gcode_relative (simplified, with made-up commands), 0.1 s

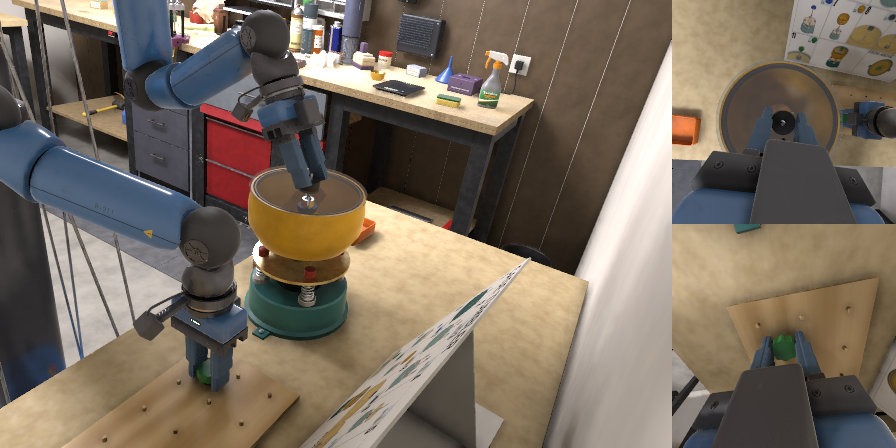R 528 -61 26, 0 0 -100, 100 -1 0, 32. L 518 174 256, 50 -5 -86, -9 -100 0, 33. Camera 904 -464 572, -40 79 -47, 85 51 12

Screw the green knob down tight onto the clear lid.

T1 G91 G1 X0.0 Y0.0 Z0.0 A0.0 B0.0 C0.0 S0.2
T2 G91 G1 X0.0 Y0.0 Z0.0 A0.0 B0.0 C0.0 S54.0
